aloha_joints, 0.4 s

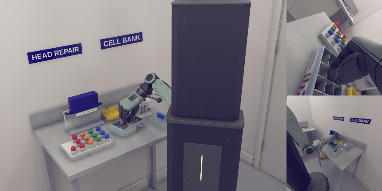R joints -45 5 99 48 -92 -94, 277 423 54, 4 31 -95, -77 61 16, 0, tips 19 48 148, 22 63 150, 8 54 76, -14 52 67. Torso joints 697. Base. Camera -1081 -27 821, 89 23 -40, 23 -97 -4
[-0.779, 0.087, 1.730, 0.836, -1.608, -1.640, 0.00, 0.019, 0.048, 0.148, 0.022, 0.063, 0.150, 0.008, 0.054, 0.076, -0.014, 0.052, 0.067, 0.697, 0.000, 0.000, 0.000]

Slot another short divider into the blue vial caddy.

[-0.780, 0.086, 1.707, 0.834, -1.590, -1.657, 0.00, 0.021, 0.059, 0.144, 0.024, 0.052, 0.146, 0.008, 0.054, 0.076, -0.014, 0.052, 0.067, 0.697, 0.000, 0.000, 0.000]
